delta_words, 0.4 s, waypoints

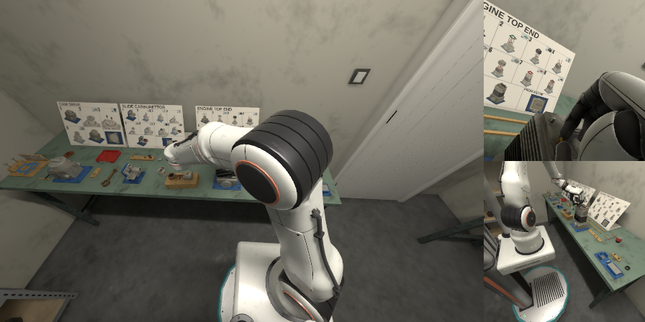R -111 599 545, 15 95 26, 52 -30 80, 0, tips 23 51 155, 27 76 157, 9 61 102, -14 57 91, -30 56 82. Base. Head 3 49. Camera 1634, 0 76 65, 100 0 0

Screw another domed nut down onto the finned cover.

R left 2 down 1 near 2 tipnear 1 cw 37 open 1t503512495i502491494m500500493r500501494l501501495 B500500500
